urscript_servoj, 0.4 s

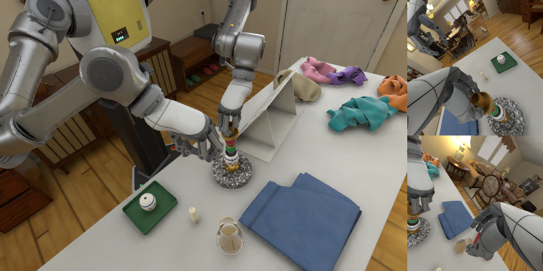R joints 34 61 -23 117 57 -78 30, 643 -337 1144, 0 0 -100, 96 30 0, 39, tips 14 23 134, 25 78 136, 7 78 136, -11 44 71. L joints 81 26 -84 89 94 -42 -17, 616 -125 1034, 1 1 -100, 1 100 1, 34, tips 14 -25 134, 26 -75 135, 7 -76 135, -11 -44 70. Torso joints 864. Camera 848 -564 1492, -44 56 -70, 85 51 -12
servoj([0.5969, 1.0697, -0.3956, 2.0507, 0.9969, -1.3559, 0.5184]) # right
rq_move(159) # right
set_thumb([0.014, 0.023, 0.134]) # right
set_index([0.025, 0.078, 0.136]) # right
set_middle([0.007, 0.078, 0.136]) # right
set_ring([-0.011, 0.044, 0.071]) # right
servoj([1.4221, 0.4580, -1.4684, 1.5541, 1.6403, -0.7316, -0.2886]) # left
rq_move(171) # left
set_thumb([0.014, -0.025, 0.134]) # left
set_index([0.026, -0.075, 0.135]) # left
set_middle([0.007, -0.076, 0.135]) # left
set_ring([-0.011, -0.044, 0.070]) # left
set_torso([0.864])

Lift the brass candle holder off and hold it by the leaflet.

servoj([0.5965, 1.0701, -0.3949, 2.0524, 0.9974, -1.3563, 0.5194]) # right
rq_move(160) # right
servoj([1.3952, 0.2532, -1.2374, 1.1196, 1.9956, -1.2789, -1.2601]) # left
rq_move(179) # left
set_thumb([0.015, -0.028, 0.134]) # left
set_index([0.026, -0.074, 0.135]) # left
set_middle([0.007, -0.073, 0.135]) # left
set_ring([-0.011, -0.044, 0.071]) # left
